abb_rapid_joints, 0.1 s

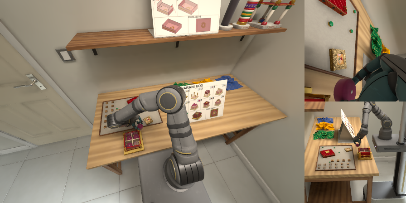R joints 2 38 56 115 -65 88 117, 356 146 104, -26 -33 -91, 78 -63 1, 20, tips 13 16 105, 13 60 105, 6 38 53. Torso joints 545. Base. Camera 16 141 715, 65 -15 -75, -23 -97 0
MoveAbsJ [2.2,38.1,56.1,115.0,-65.5,88.2,116.9], vmax, fine, tool0;
g_MoveTo 20.1;
Set_thumb [12.9,16.3,104.6];
Set_index [12.8,60.3,105.4];
Set_middle [5.6,37.7,53.3];
Set_torso [544.6];
Set_base [0.0,0.0,0.0];

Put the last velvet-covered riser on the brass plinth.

MoveAbsJ [-4.2,39.0,58.7,116.5,-57.9,92.0,127.3], vmax, fine, tool0;
g_MoveTo 4.5;
Set_thumb [13.7,25.4,103.3];
Set_index [13.7,52.0,104.3];
Set_middle [5.7,37.2,53.5];
Set_torso [545.4];
Set_base [0.0,0.1,0.0];
